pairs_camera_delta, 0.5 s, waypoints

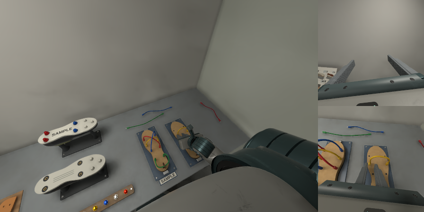R 139 192 775, -21 5 98, 95 -23 21, 24. L -626 142 204, -37 -65 67, 88 -47 4, 128. Base. Head -27 49. Camera 1602, 0 -66 -75

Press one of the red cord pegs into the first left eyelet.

R: position x=+80 y=-63 z=-11 rotation rx=-8.5 ry=-0.7 rz=+33.5 | L: position x=+1 y=+0 z=+0 | base forward=+0 left=+0 turn_left=+0.0
